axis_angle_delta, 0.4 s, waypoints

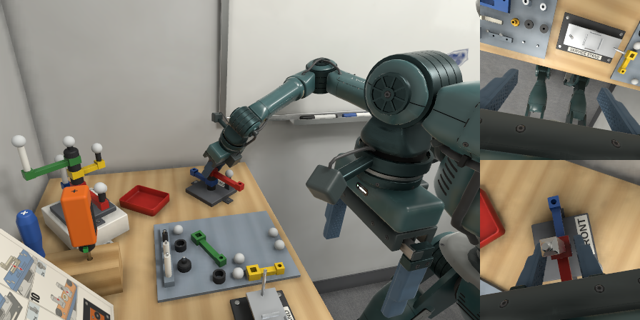R 461 -493 78, 28 -44 -85, -84 -55 1, 38. L 414 78 271, 0 0 -100, 0 -100 0, 110. Base. Camera 645 306 555, -28 -84 -47, -96 29 5

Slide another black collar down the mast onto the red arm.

right position: -0.3 0.4 0.6; rotation: 0.09 -0.33 -0.94 0.2; gripper: 3.8
left position: 0.0 0.0 0.0
base: 0.0 0.0 0.0
